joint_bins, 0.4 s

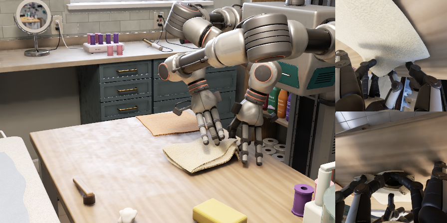R joints 99 -19 -108 106 81 -83 41, 389 175 19, 30 -11 -95, 10 99 -8, 0, tips 0 -12 142, 23 96 135, 0 5 142, -23 91 139. L joints 99 15 -114 98 -80 96 -45, 422 130 35, -15 47 -87, -59 -75 -30, 68, tips 0 44 145, 23 -98 133, 0 -42 147, -23 -98 133. Torso joints 654. Base. Camera 1076 1087 506, -43 -84 -32, -89 45 1

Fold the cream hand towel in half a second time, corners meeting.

128 128 128 128 128 128 128 13 128 126 129 128 131 125 128 131 130 128 130 126 128 128 128 128 128 128 128 146 128 128 128 128 128 128 128 128 128 128 128 128 128 128 128 128
